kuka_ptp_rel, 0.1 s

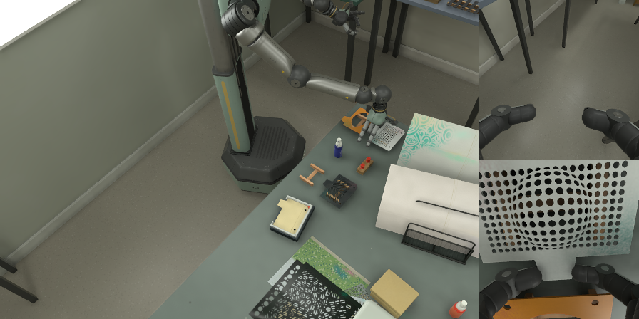R joints 38 5 4 47 -20 -85 133, 661 -281 797, -1 0 -100, -48 -88 1, 28, tips 0 -26 129, 23 95 136, 0 20 131, -23 95 136. L joints -6 52 -30 128 9 -52 137, 532 245 963, 82 -6 -57, -8 -100 -1, 43, tips 0 31 129, 23 -102 129, 0 -30 131, -23 -102 129. Torso joints 830. Base. Camera 564 -1557 2293, -26 55 -80, 96 24 -15

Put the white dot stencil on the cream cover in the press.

R: PTP_REL {A1 -0.26, A2 -0.05, A3 0.27, A4 0.79, A5 -0.16, A6 -0.56, A7 0.00}
R: GRIP(12.7)
R: SET_index({index_x 0.0, index_y 1.1, index_z -1.7})
R: SET_ring({ring_x 0.0, ring_y 1.1, ring_z -1.7})
